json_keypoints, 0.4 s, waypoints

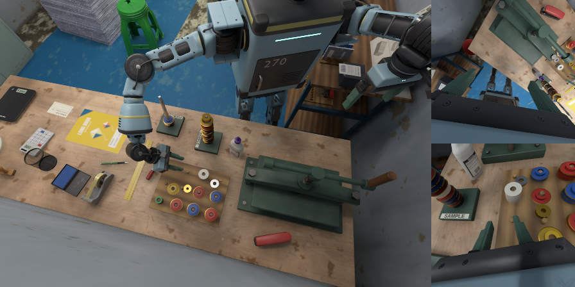R 340 -519 75, 15 70 -70, 98 -20 0, 41. L 427 61 496, 0 0 -100, 0 -100 0, 110. Base. Camera 694 -418 985, -42 7 -91, 20 98 -1
{"right": {"points": [322.7, -603.1, 159.5, 310.3, -513.3, 75.2, 370.0, -525.7, 75.3]}, "left": {"points": [426.9, 60.3, 615.9, 426.8, -4.5, 495.8, 426.8, 125.5, 496.0]}, "base": [0.0, 0.0, 0.000]}

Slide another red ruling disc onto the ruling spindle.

{"right": {"points": [452.9, -546.3, 150.7, 440.3, -456.8, 66.1, 500.1, -468.9, 66.3]}, "left": {"points": [426.9, 60.6, 616.0, 426.8, -4.3, 495.9, 426.8, 125.7, 496.0]}}
